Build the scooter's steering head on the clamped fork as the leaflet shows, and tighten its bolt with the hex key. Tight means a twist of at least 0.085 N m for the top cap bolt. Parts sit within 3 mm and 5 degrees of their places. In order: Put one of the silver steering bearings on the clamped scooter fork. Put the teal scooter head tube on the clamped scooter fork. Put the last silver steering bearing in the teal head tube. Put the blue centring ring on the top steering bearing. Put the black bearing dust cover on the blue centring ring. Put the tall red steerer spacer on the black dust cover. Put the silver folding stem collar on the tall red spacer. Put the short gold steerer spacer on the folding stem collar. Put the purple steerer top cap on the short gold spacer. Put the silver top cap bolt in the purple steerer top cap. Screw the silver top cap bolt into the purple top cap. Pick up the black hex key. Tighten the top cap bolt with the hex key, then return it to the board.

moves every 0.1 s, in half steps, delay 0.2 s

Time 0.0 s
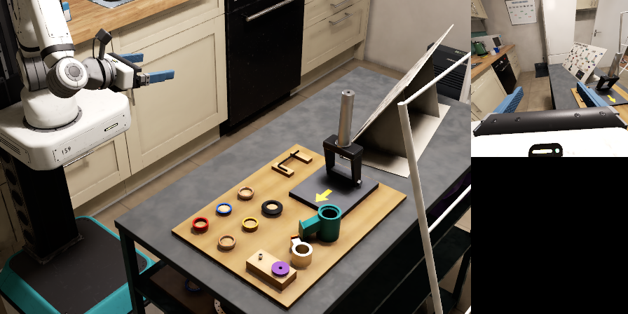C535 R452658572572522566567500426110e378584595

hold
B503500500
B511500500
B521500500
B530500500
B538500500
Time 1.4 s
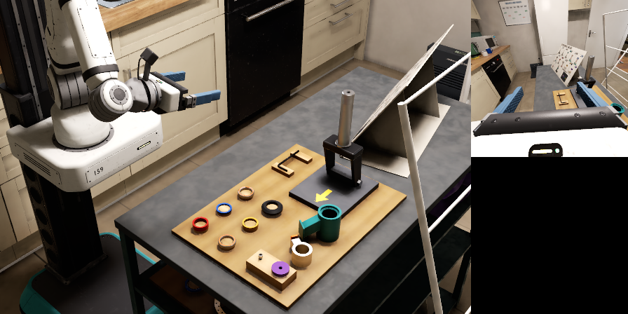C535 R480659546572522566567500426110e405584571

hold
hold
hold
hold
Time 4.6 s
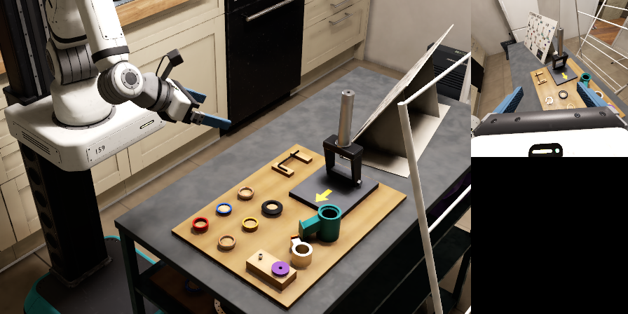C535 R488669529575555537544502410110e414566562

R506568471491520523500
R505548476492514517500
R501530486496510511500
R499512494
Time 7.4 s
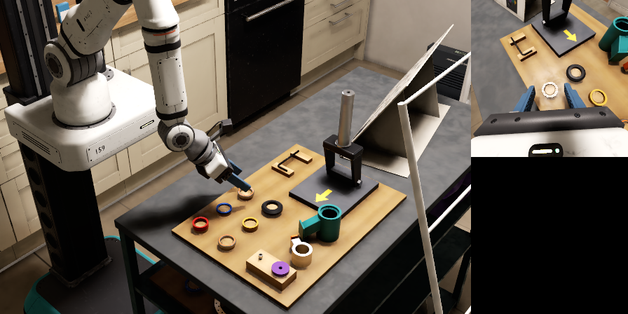C535 R502725545564575520529500404059e452589544

R513530505
R509532504
R507528504
R506520501
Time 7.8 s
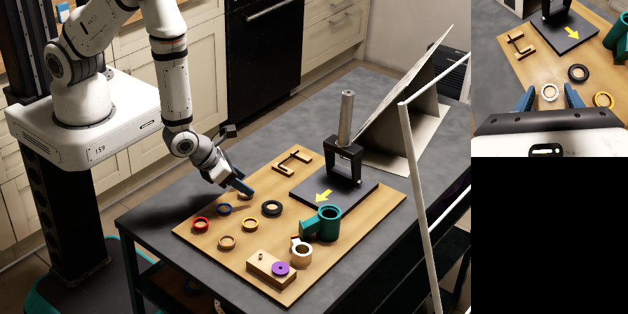C535 R504730546564575520530500404059e455593543

R502512500
hold
hold
R500500500500500500460
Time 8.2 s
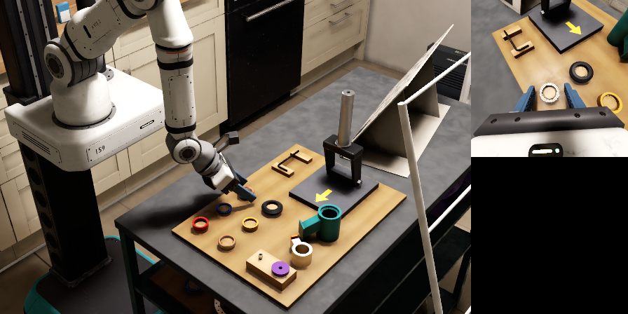C535 R505734546564575520530500404059e459597542

R500500500500500500460
R500500500500500500460
R500500502500500500460
R500500502500500500460
R498500500500500500490
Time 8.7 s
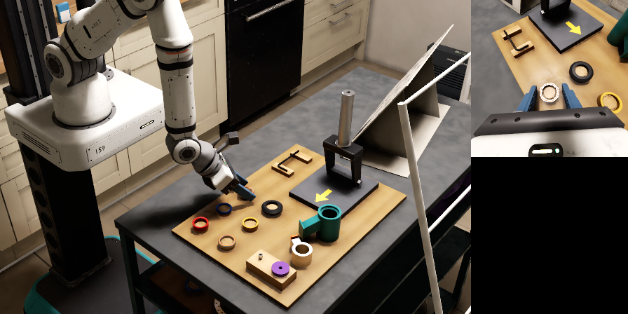C535 R505734546564575520530500404045e459598541

R498500500500500500490
R500500500500500500490
hold
hold
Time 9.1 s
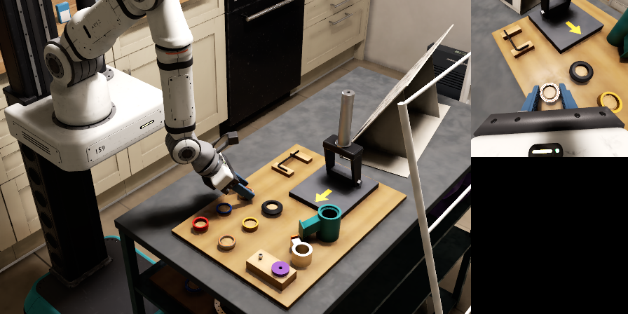C535 R505734546564575519529500404040e459598541

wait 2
R500492500
R502482500
R508466502
R518450502
R530434504
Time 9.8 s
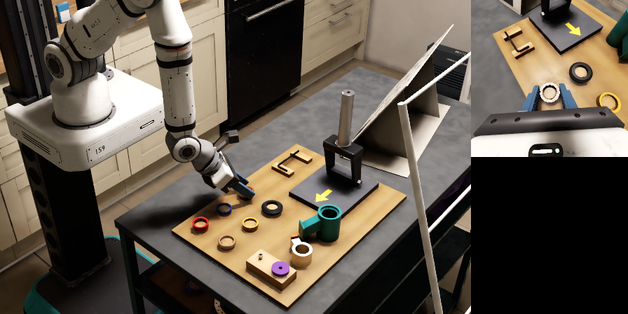C535 R505732546564575519529500404040e458596542

R542422505502498498500
R552416507
R556416505500496500500
R558416506
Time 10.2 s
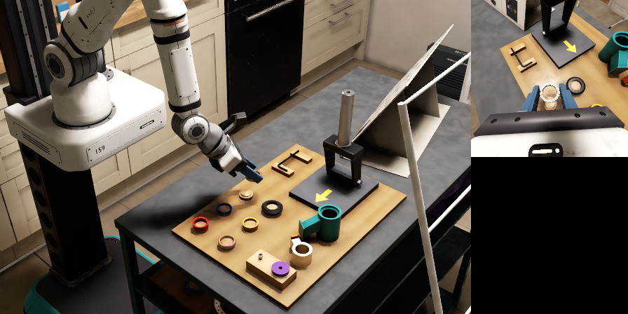C535 R511719547564574520530500405040e452586551

R560414506
R560414506500498500500
R558414506500496500500
R558416506
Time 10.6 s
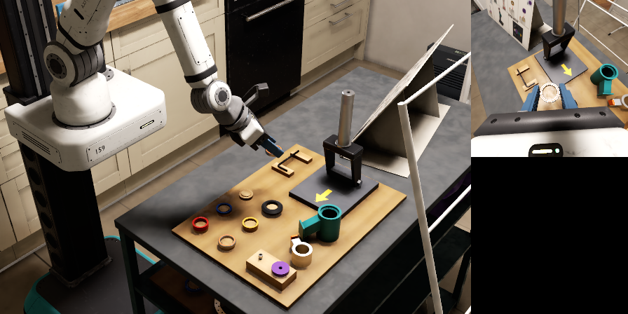C535 R524701548563574521532500405040e446577561

R558416506500498498500
R560416506500498498500
R560416506500498500500
R566422507500498500500
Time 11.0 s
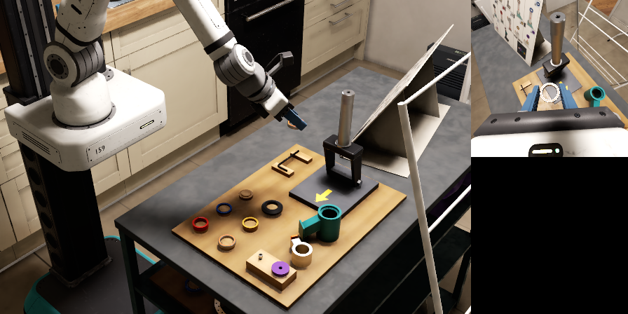C535 R536683549563574523534500406040e441573567

R570432508500498500500
R574452507500498500500
R572468507
R558488506500498498500
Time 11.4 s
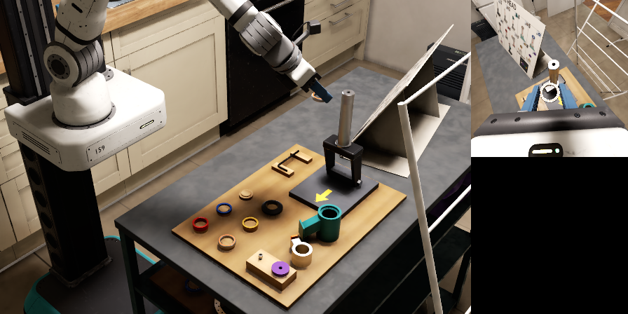C535 R550666551563574524536500407040e442573570

R542500505
R522508502
R508510502
hold
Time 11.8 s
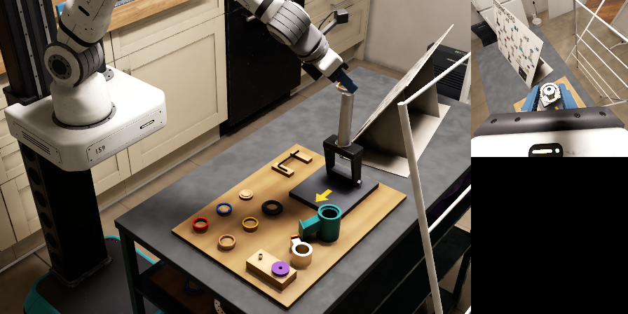C535 R563663552562574525537500407040e449577569

hold
hold
R500502502
R502506502
R501514504
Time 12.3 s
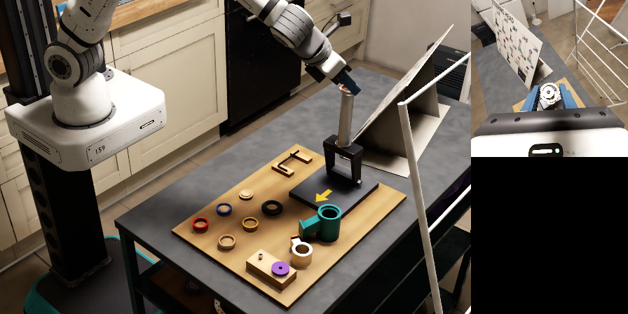C535 R564664552563574525537500407040e450578569

R501524504
R501538504
R500552500500500502500
R500562500
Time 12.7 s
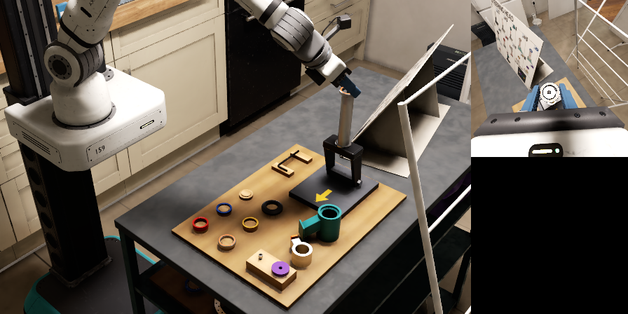C535 R564667553563574525537500407040e451579569

R500568500
R500572500
R500574502
R500570500
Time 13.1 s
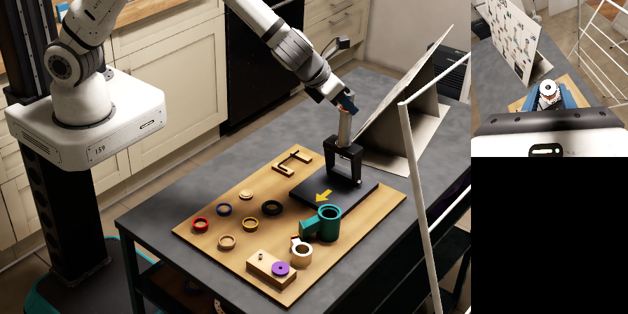C535 R564679553562574525537500407040e457583567

R500566500
R498554500
R500542502
R500524500
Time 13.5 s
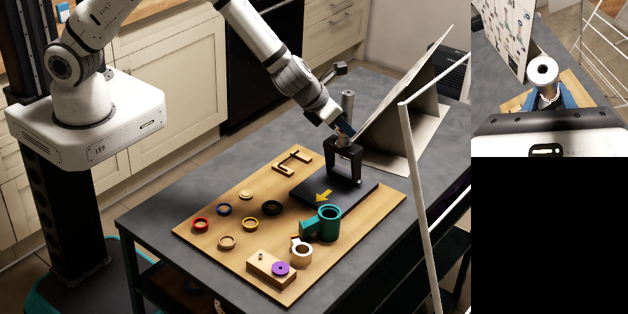C535 R564695553562574525537500407040e463589564

R500512500
hold
hold
R500500500
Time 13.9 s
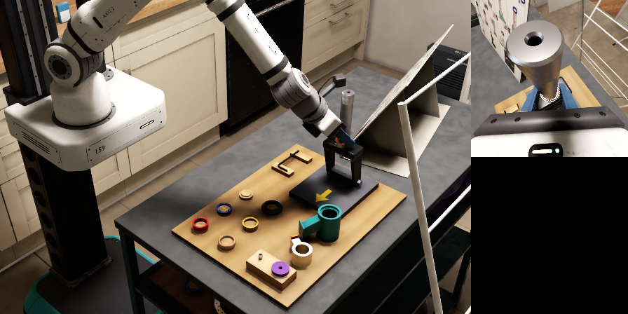C535 R564700553562574525537500407040e466592563

hold
hold
hold
R500500500500500500515
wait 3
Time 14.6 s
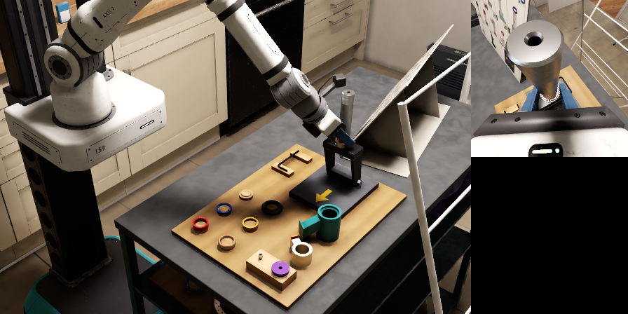C535 R564700553562574525537500407041e466592563

hold
hold
R494494499
R485490495
R475484483500502498500
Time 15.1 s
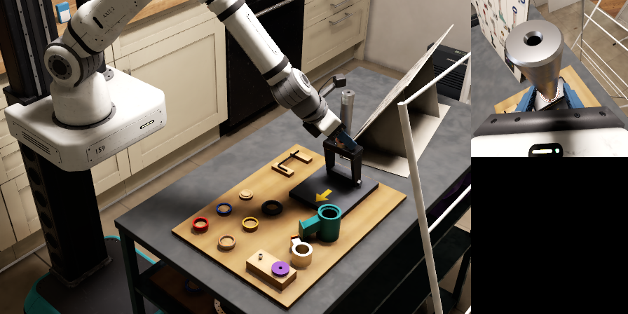C535 R564701553562574525537500407055e466592563

R470482469500506498517
R468490448503512496500
R467504432503518495500
R470524416501524494500
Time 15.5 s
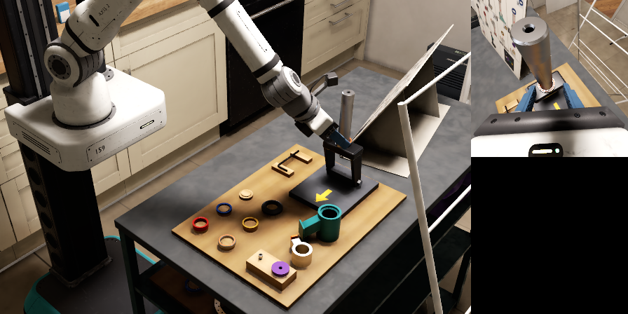C535 R559697548564573523534500406055e462589562

R475536405502528492500
R476542401502530492500
R476542401500530492500
R477538412499528494500
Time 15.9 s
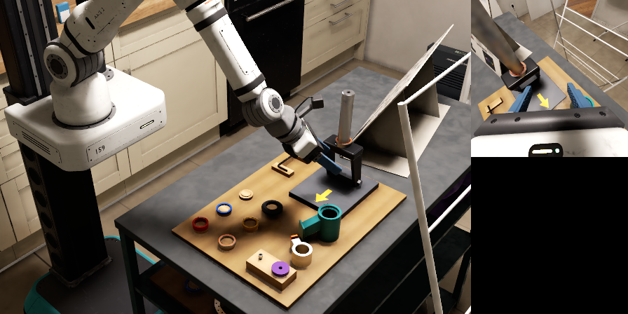C535 R553703530571570512516501401072e460590555

R481532425499524494500
R485522446499516496500
R491512465501510496500
R495504483500506498500
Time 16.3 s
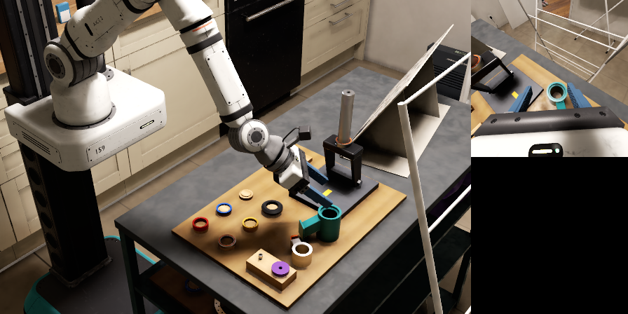C535 R548711512575566498498500400072e460596546

hold
hold
hold
hold
R504504501
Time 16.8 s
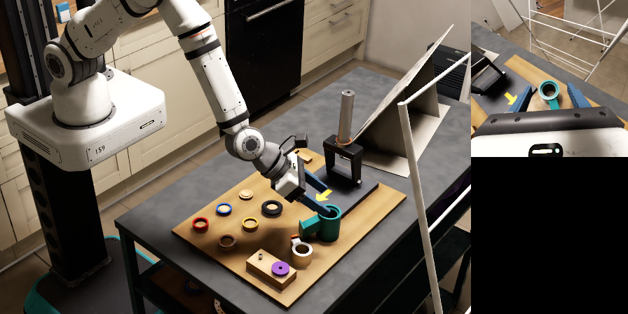C535 R547712509576565496494500400072e460597543

R510510502
R516518503
R518526504
R516532503
R512532500498500500500
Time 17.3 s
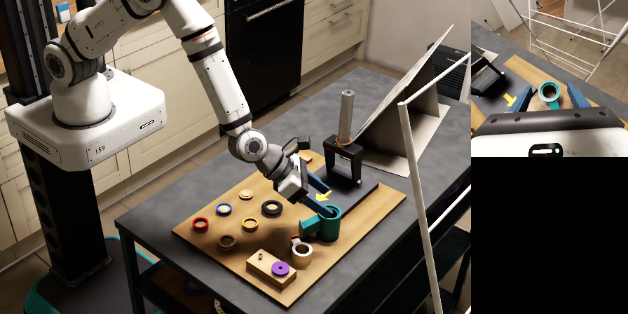C535 R549714509576565496494500400072e462599543

R506532499
R502532500
R500528500
R500524500
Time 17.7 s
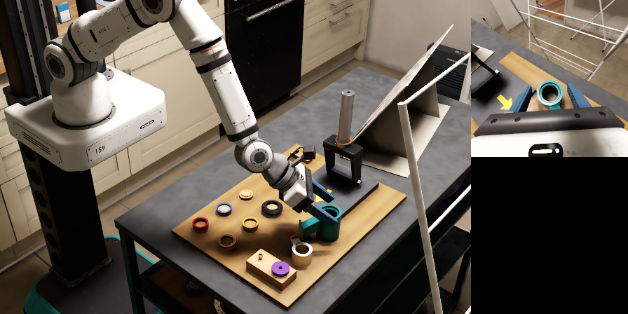C535 R552721509576565496494500400072e466604542

R500516500
R500510502
hold
hold
